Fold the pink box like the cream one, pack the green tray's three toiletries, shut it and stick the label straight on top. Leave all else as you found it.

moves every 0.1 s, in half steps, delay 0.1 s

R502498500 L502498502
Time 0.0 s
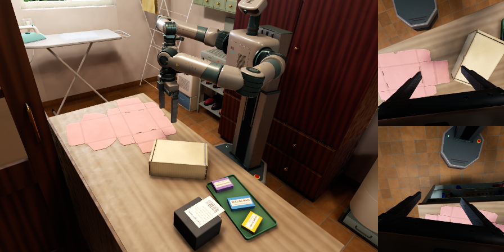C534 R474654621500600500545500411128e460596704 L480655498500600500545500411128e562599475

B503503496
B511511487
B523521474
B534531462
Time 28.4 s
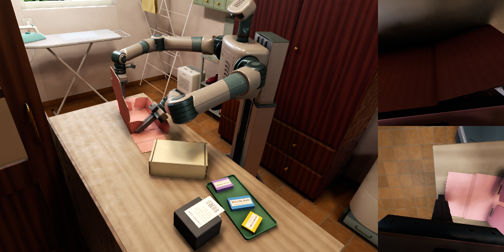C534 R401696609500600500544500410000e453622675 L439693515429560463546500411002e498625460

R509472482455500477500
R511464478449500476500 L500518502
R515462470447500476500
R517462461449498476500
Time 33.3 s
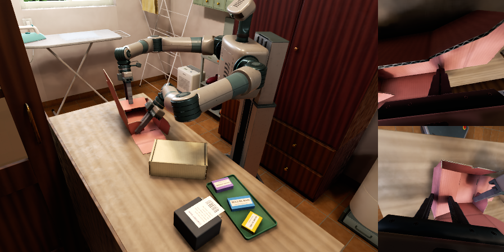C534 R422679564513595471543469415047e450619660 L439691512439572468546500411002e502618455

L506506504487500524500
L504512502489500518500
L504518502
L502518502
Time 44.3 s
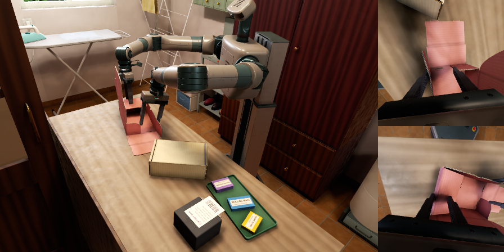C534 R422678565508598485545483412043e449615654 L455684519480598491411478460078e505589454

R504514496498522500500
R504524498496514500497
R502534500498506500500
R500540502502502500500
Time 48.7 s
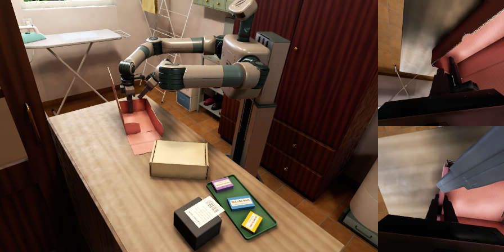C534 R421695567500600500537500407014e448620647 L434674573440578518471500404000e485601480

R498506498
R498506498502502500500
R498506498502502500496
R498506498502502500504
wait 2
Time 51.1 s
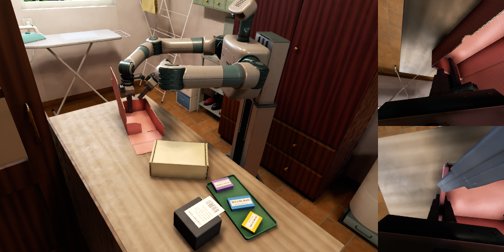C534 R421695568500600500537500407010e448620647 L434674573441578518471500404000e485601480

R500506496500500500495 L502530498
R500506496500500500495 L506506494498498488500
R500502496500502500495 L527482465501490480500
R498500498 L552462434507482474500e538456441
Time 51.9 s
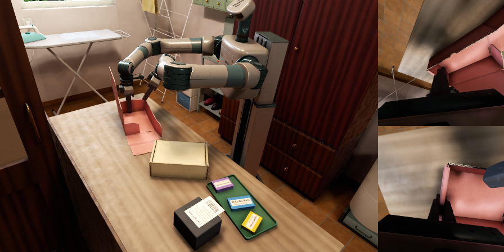C534 R420695567500600500536500407009e448620647 L446669559455588516488512401000e492594469

R470500511 L612496380522452447500
R470500509 L610502383522452449500
R474500509 L603526393521456451500
R480500507 L589560407519462457500
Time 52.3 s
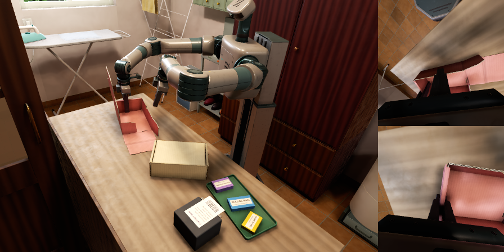C534 R415695568500600500536500407009e448620647 L463669540476595519518524405000e507594451

R488502506 L564600436513472466500e554568446
R494506504 L537622455509480478500e533572467
L502602444504490488500e529560475
L473564419e543540469
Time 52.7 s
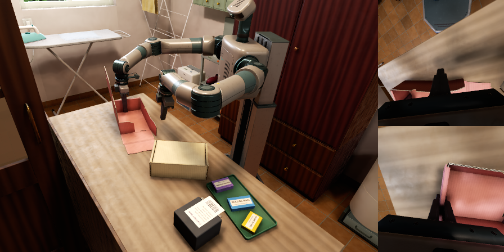C534 R413695569500600500536500407008e448620646 L472683530489597524537526411000e518604440

Re500502492 L443528404e539518475
L419508408
R502506502 L394500443
L384502486
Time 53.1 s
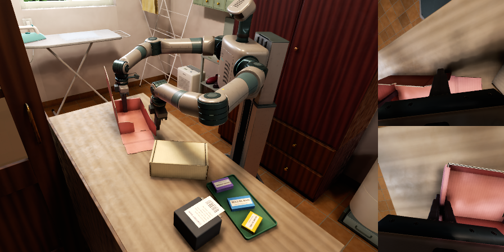C534 R413695569500600500536500407008e448619646 L463689516491597524538526411000e524608436

L389508535
L406516573e404510575
L445522604e410512575
L482526615e422510572
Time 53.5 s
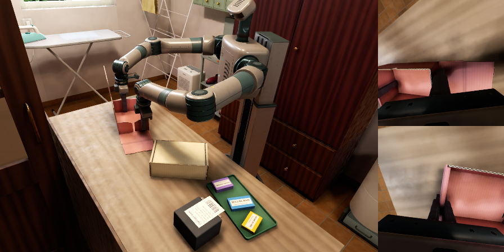C534 R413695569500600500535500406008e448619646 L447690520491597524538526411000e514610443

L509520602
L522512573
L519502539
hold
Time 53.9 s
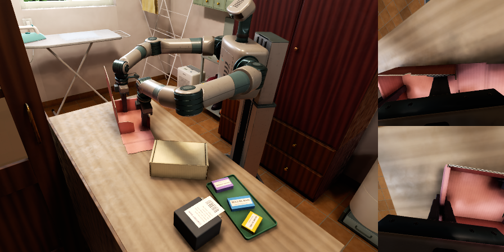C534 R413695569500600500538500407009e448619646 L446693534490597523539525411000e504610452

hold
L504500506
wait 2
L493500482
L485496454
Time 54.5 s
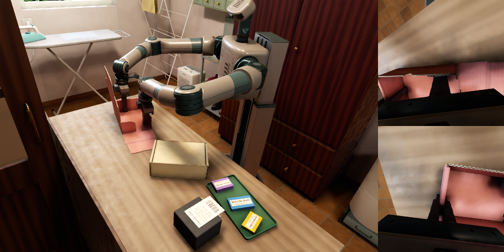C534 R413695569500600500539500408009e448619646 L447693535490597523538525411000e503610453

L489482412
L502470378498500498500
L520470355494500496500e576480434
L529478345488500494500e574480440
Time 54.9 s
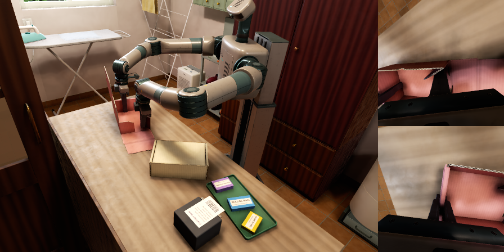C534 R413695569500600500537500407009e448619646 L446692525490597524538525411000e509610447

L529490341482500493500e566480450
L527498339478500491500e557484460
L523502337476500489500
L521504343476500489500
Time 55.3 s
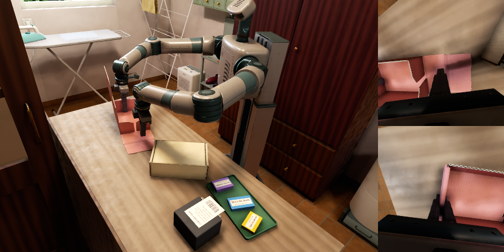C534 R413695569500600500536500407009e448619646 L450689500494598516539518410000e521607438

L522514369478500491500
L521522405480500493500
L516520445
hold
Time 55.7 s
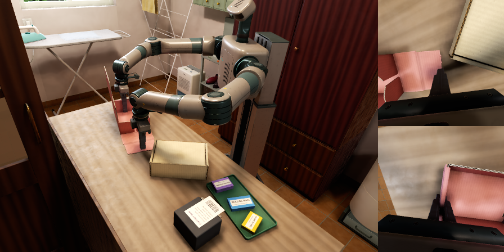C534 R413695569500600500536500407008e448619646 L453691478499600505540505408000e527607434

L504504492496500498500
hold
hold
hold
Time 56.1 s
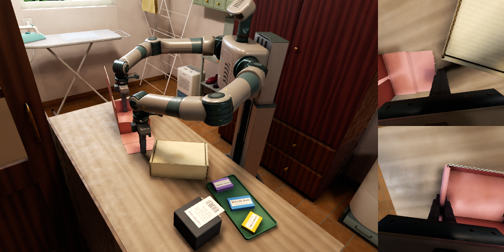C534 R413695569500600500536500407008e448619646 L454693474500600501540501408000e528607434

hold
hold
L500498504
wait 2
L500498504
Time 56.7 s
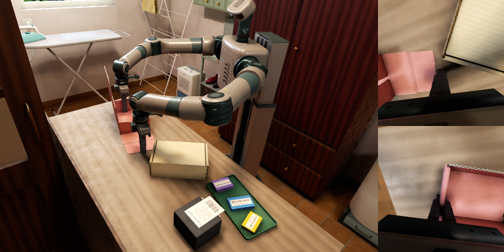C534 R413695569500600500536500407008e448619646 L454693474501600501540501408000e527607434

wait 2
L488502496500502500500
L478508491498504500500
L476516495498506502500
L482520503e478508513
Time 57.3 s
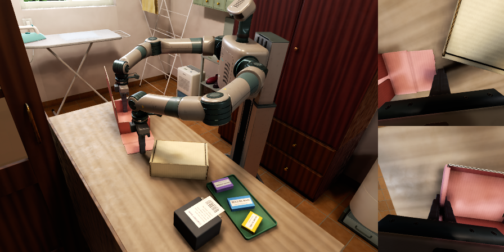C534 R413695569500600500536500407008e448619646 L453694474501600501539501408000e526608435

L488516514e480502513
L493506518
L493502520
L493498520504500500500
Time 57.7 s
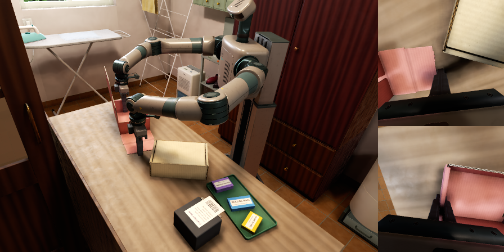C534 R413695569500600500536500407008e448620646 L450696474500600500537500407000e524608436

L494490516516500506500
L494482516532500513500
L497470518547500519500
L497462520553500520500
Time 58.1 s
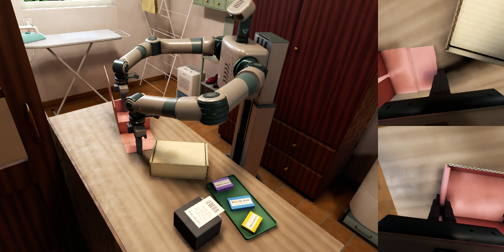C534 R412695570500600500536500407008e448620647 L449695476498600505537506407000e525608435

L493458526555500520500
L489460534553500520500
L483470545549500521500
L482482551545500519520e528534489
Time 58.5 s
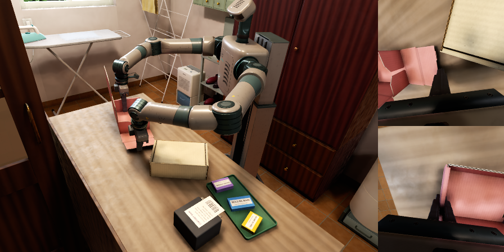C534 R412695570500600501536501407008e448620647 L449690478488594532535534413000e537613429

L482486551536500515500e514528496
L484484553526500511540e502514500
L487470532514498508532
L491454526506498504527
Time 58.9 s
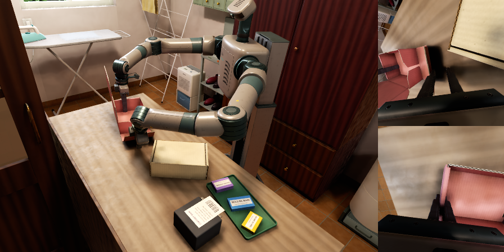C534 R413695569500600500536500407008e448619646 L446687484481584551531554422045e540617428

L485442542
L478438563
L467440589
L459450611
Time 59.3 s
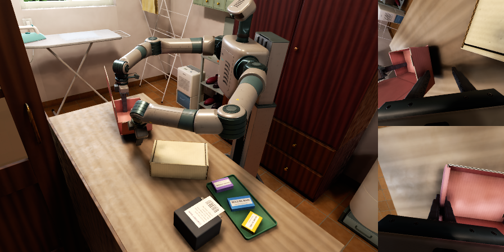C534 R413695569500600500536500407008e448619646 L444680490479582553531557424072e539615428

L454470623e413484545
L454492627e412490551
L459518611e418502551
L467536593498500498495e429510546
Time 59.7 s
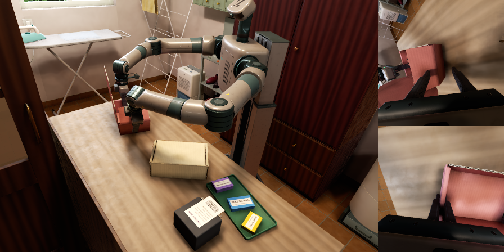C534 R413695569500600500536500407008e448619646 L437674507479582553531557424072e527612434

L476546569484500494500e424496554
L484550551468502487490e414474567
L491554530447502480500
R504504500500500498531 L498558510435502474491
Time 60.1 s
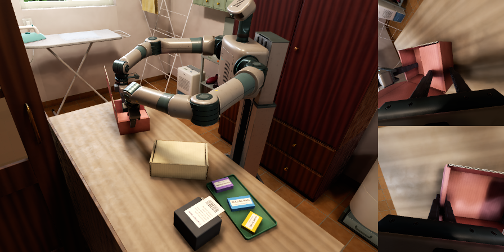C534 R413695569500600500536500407008e448619646 L432680519481586548532552421056e516611442

R504498500 L502560500431500474500
R504488496 L504564498435500476493
R502484498 L504554490449498482495
R504474500 L506536488464500489500
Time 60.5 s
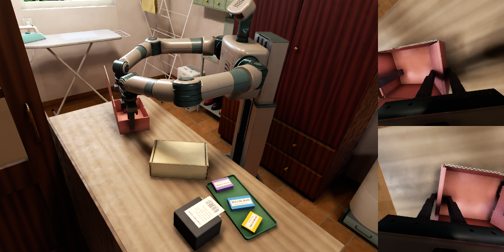C534 R413695569500600500536500407039e448619646 L432689521495599516536517408041e500603457

R512444504 L506520488480500495500
R522406507e498450512 L508512490
R530370507e500426516 L510506486
R538356499500498502500 L511502482500500500460
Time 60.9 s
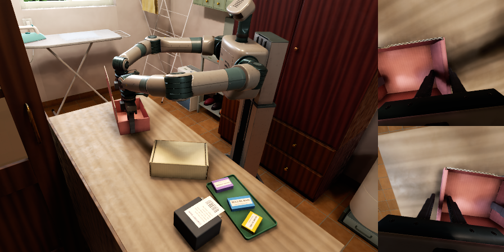C534 R414688569500600500536500407039e448616647 L432694519500600500537500407042e494602465

R553380462494490506500 L509500480506500502460
R570420420488480514500 L509498482512500504490
R580462381479464527500 L506498490518500507495
R586486361469452537489e499502470 L504496494516500508500
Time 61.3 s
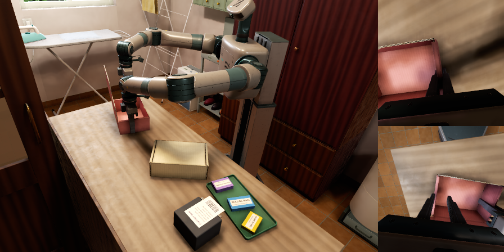C534 R421669565497600498540499408039e448604648 L434694516499600503537503407009e496603461

R588496353463442543500 L502496498502500500500e498500502
R590500353459436545485 L502496502486500494500e471488537
R588500353457436545500 L500496504480500493500
R586504359459438543486 L500498504486500496500
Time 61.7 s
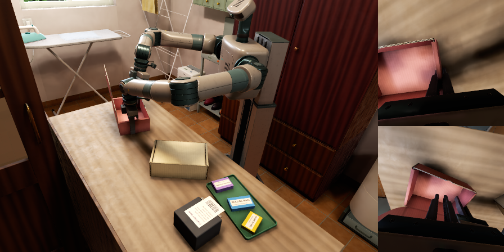C534 R434667543479595478565496424014e448605643 L434694515498600506537507407009e498603459

R570518382467452535500 L500498502502500502500
R555530410477466525500 L502498500514500506500
R532530449486480514500 L502496500508500504500
R517522477 L502496500496500498500
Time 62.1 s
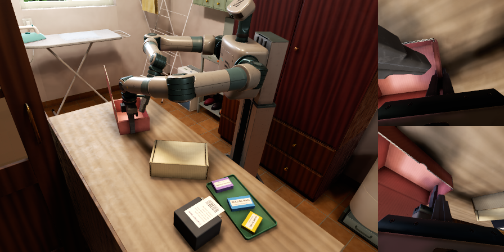C534 R446670523471583453584499446000e448612637 L434694516499600503537503407009e497602461

R506520494 L502496504490500496500
R502528504 L500498504490500496500
R500538504 L502502502
R502544502 L504504502500500498510
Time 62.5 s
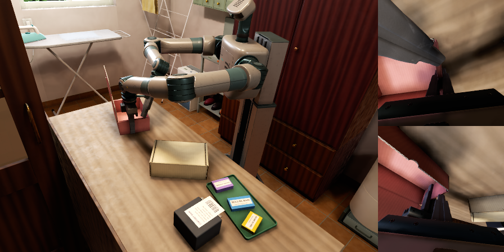C534 R448674520470581449586500450000e448617636 L434694515500600500537500407009e496602462

R502552502 L504506502
R502558502 L502510502
L498508500
hold
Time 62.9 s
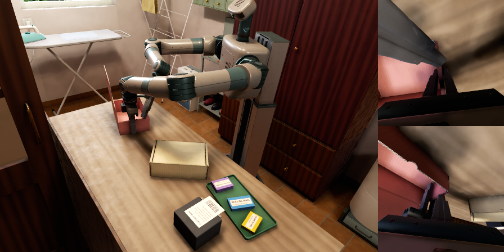C534 R448674520469579447587501450000e448619637 L434695516501600500537500407019e495603462

L498504498500500500491
R502554502
hold
hold
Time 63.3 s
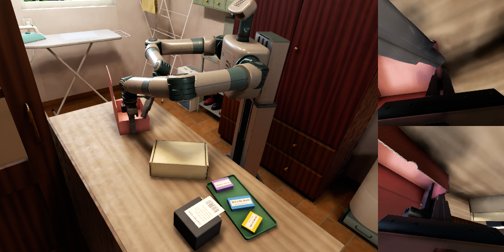C534 R448674520468578447586501450000e449620638 L434695516500600500537500407010e495603463

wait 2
R502528500e500494490 L498496500500500500530
R500498504e500478490 L498488500
R493454518e496448506 L498482500
R481412539 L500476500e500484502
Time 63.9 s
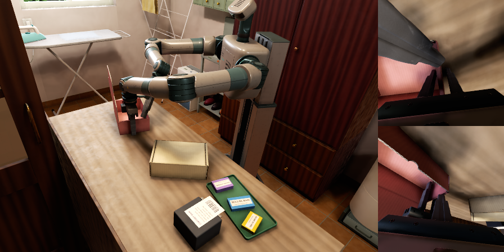C534 R447674520469579448587500450000e448618637 L434695516500600500537500407040e495603462

R462396579 L504456502e502472502
R448414618500500500510 L506430504
R430448644500500500508 L504392504
R421466655500500498510 L506364498
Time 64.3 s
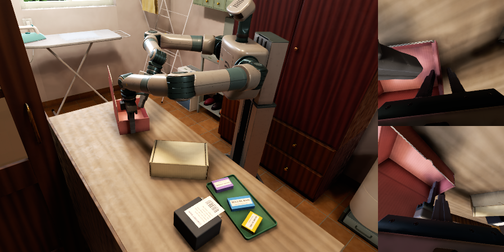C534 R442662529470581449586500450009e448608647 L434689515500600501537500407040e496599462

R419472655 L529360477e535428477
R421472655502504496514 L560378450
R423472652508516486500 L596420423
R423472652515530472514e528470579 L619456404500500500504
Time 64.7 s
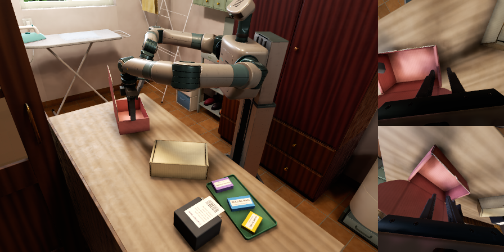C534 R429657553471581449586499450033e452607672 L437669513500600500537500407040e502588458

R421474653523544457500e519458543 L633484392
R419474653526554447514e510454516 L637498388500498498505
R419474655528560441500e504454496 L639502388
R425472650530560439514 L639502390500500498504
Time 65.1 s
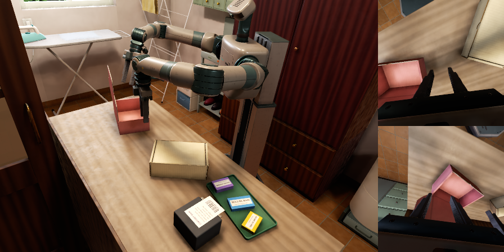C534 R416653578479590463574490433061e456601683 L456663497499600500537501407047e521586442

R436476630528556443500 L639500390
R453480599525550451500 L639500390500500498504e658532429
R472488561517534467500 L641500390
R487494530511520482500 L639500390498500498503
